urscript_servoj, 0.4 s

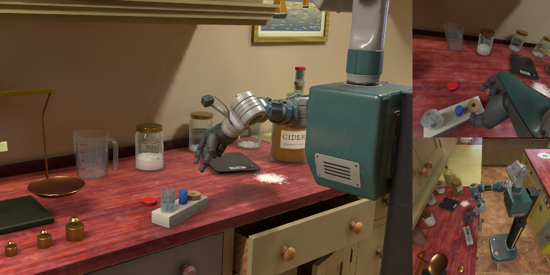R joints 76 20 -81 125 37 -107 132, 469 76 1059, 22 37 -90, 85 -52 -1, 37, tips 15 11 124, 15 82 126, 6 44 75, -10 40 67, -21 39 59. Torso joints 750. Base. Camera -440 976 1452, 68 -69 -24, -71 -71 3
servoj([1.3303, 0.3538, -1.4193, 2.1763, 0.6489, -1.8708, 2.3026])
rq_move(157)
set_thumb([0.015, 0.011, 0.124])
set_index([0.015, 0.082, 0.126])
set_middle([0.006, 0.044, 0.075])
set_ring([-0.010, 0.040, 0.067])
set_little([-0.021, 0.039, 0.059])
set_torso([0.750])
set_base([0.000, 0.000, 0.0000])

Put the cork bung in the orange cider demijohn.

servoj([1.2946, 0.3447, -1.4803, 2.1516, 0.5824, -1.8617, 2.3200])
set_index([0.015, 0.083, 0.126])
set_middle([0.007, 0.044, 0.074])
set_torso([0.751])
set_base([0.000, 0.000, -0.0001])
